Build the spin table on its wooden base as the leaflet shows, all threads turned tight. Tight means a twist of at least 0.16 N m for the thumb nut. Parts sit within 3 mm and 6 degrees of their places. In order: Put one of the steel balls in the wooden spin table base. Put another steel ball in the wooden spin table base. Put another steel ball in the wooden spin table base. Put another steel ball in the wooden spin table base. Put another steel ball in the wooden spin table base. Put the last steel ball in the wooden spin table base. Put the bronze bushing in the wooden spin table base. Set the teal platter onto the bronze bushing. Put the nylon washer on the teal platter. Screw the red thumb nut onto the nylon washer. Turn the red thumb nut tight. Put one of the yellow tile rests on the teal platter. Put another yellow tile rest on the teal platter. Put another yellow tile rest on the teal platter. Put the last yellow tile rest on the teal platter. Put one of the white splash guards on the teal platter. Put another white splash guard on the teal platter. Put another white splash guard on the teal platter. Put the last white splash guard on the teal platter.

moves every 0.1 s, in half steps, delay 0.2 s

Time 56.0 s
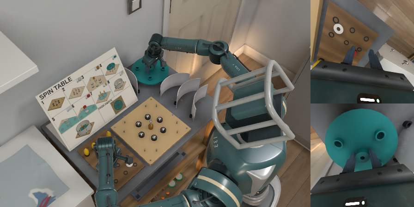C553 R498809541487599512431500427040e573746505 L459809389501600500455501411041e472739317

R517446426500496500500
R519474406500496500500
R520492396500496500500
R520496396500496500500
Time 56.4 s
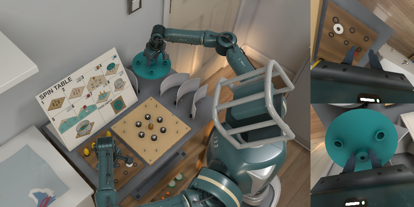C553 R500792530487598512433500426040e580735507 L459809389501600500455501411041e472739317

R516500393498496501500
R511500392497496499500
R506500393499496498500e486486492
R499498392500496500500e473482486
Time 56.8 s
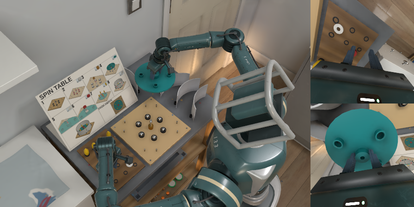C553 R504791507486598512435500424040e586732508 L459809389501600500455501411041e472739317

R493498394500494500500e463484483
R488498394e453486477
R485498394498496501500e447488472
R482500396498494501500e441490466
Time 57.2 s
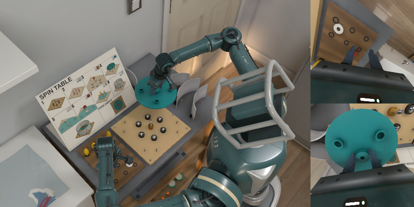C553 R504791484486598511437500422040e580729505 L459809389501600500455500411041e472739317

R481508401e439494463
R484516413500496500500e444500464
R490524443e461508475
R495526470e478510488
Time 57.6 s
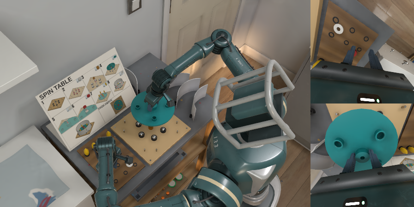C553 R500792461486598511440500420040e568726498 L459809389501600500455500411041e472739317

R498518489
hold
R500498500
hold
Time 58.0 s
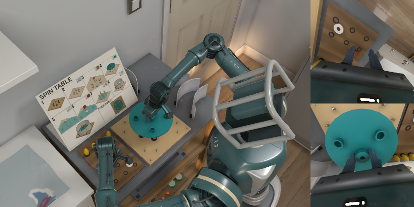C553 R499797452486598510441500420040e562728494 L459809390501600500455500411041e472739317

hold
R500506500
R501516502
R503522501500504500500
R502526499500508500500
R500532500500510500500
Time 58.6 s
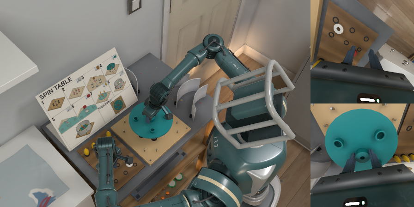C553 R499799452486598510441500420040e561729495 L459809389501600500455501411041e472739317

R500534500500510500500
R500532500500510500500
R500528500500510500500
R500514500
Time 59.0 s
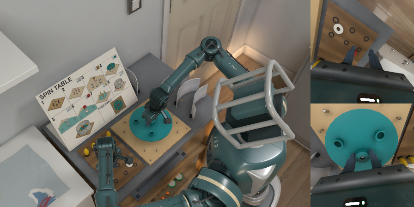C553 R499806452487598511435500424040e560733494 L458809389501600500455501411041e472739317

hold
hold
hold
R500500500500502500514
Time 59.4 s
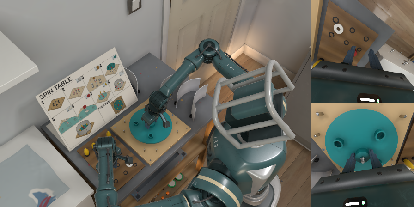C553 R499810452487598512432500427040e559735494 L459809389501600500455501411041e472739317

hold
R502500499500500500500
hold
R500498500
